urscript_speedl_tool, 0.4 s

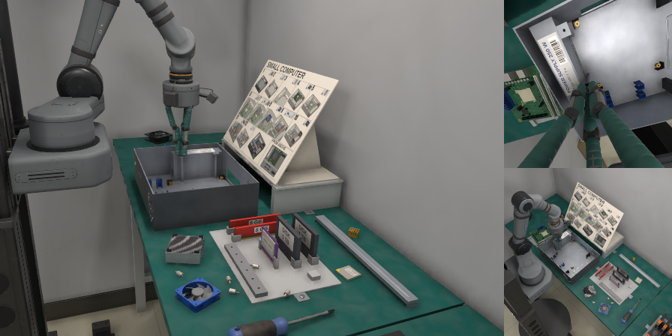R -185 389 1157, 0 100 1, 69 1 -72, 8. Base. Camera 491, 2 35 94, 100 -5 0

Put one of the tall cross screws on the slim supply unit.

speedl(in_tool([0.000, 0.000, 0.000, 0.00, 0.00, 0.54]), a=5)
rq_move(241)
set_base([0.000, 0.000, 0.000])
